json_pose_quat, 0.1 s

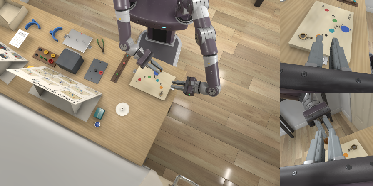R 472 135 969, 32 90 -30, 93 -36 -11, 13. L 497 229 874, -2 -91 -41, -100 1 1, 18. Base. Camera 955 234 2109, -28 -14 -95, -28 96 -5
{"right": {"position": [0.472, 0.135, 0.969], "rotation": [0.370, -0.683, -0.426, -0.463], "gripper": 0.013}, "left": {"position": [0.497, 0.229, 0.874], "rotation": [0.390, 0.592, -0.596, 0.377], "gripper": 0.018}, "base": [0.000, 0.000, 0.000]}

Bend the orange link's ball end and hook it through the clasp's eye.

{"right": {"position": [0.479, 0.140, 0.969], "rotation": [0.321, -0.736, -0.386, -0.456], "gripper": 0.000}, "left": {"rotation": [0.389, 0.593, -0.596, 0.378]}}
